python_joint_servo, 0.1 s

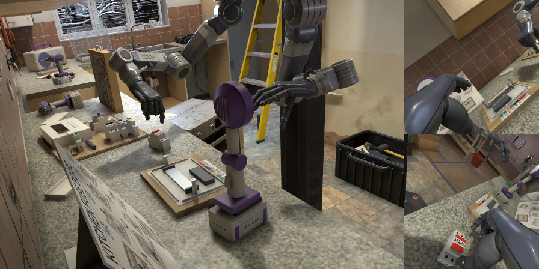R joints 20 53 -46 63 73 -100 -82, 507 -90 1031, -1 0 -100, -34 94 0, 39, tips 15 10 125, 15 84 126, 6 43 75, -10 40 66, -21 39 59. L joints 78 -17 3 124 80 -99 -74, 317 310 1091, 62 -17 -77, -74 21 -64, 96, tips 15 12 123, 21 -106 124, 4 -106 125, -13 -107 122, -28 -104 102. Torso joints 728. Base. Camera 875 1000 1402, -42 -83 -37, -87 49 -10
right.servo_j([0.352, 0.925, -0.794, 1.097, 1.282, -1.747, -1.425])
right.gripper.move(0.039)
right.move_thumb(0.015, 0.010, 0.125)
right.move_index(0.015, 0.084, 0.126)
right.move_middle(0.006, 0.043, 0.075)
right.move_ring(-0.010, 0.040, 0.066)
right.move_little(-0.021, 0.039, 0.059)
left.servo_j([1.353, -0.291, 0.054, 2.169, 1.401, -1.730, -1.291])
left.gripper.move(0.096)
left.move_thumb(0.015, 0.012, 0.123)
left.move_index(0.021, -0.106, 0.124)
left.move_middle(0.004, -0.106, 0.125)
left.move_ring(-0.013, -0.107, 0.122)
left.move_little(-0.028, -0.104, 0.102)
torso.move(0.728)
base.move(0.000, 0.000, 0.000)

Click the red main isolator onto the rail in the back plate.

right.servo_j([0.349, 0.872, -0.811, 1.054, 1.246, -1.690, -1.489])
right.gripper.move(0.040)
right.move_thumb(0.015, 0.009, 0.125)
right.move_index(0.015, 0.085, 0.126)
right.move_middle(0.006, 0.043, 0.074)
right.move_little(-0.021, 0.039, 0.060)
